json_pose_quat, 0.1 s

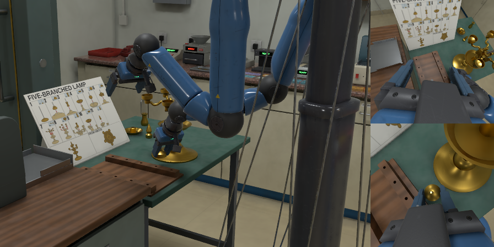R 511 42 57, 56 -13 -82, -24 -97 -1, 39. L 480 232 324, 69 -16 -71, -23 -97 0, 94. Base. Camera -761 1186 673, 68 -68 -28, -70 -71 2
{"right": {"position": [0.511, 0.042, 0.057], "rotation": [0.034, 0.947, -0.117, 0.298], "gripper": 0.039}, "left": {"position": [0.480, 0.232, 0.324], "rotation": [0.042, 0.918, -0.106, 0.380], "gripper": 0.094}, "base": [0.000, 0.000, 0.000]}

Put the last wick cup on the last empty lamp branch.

{"right": {"position": [0.477, 0.043, 0.070], "rotation": [0.035, 0.947, -0.117, 0.298], "gripper": 0.030}, "left": {"position": [0.480, 0.231, 0.324]}}
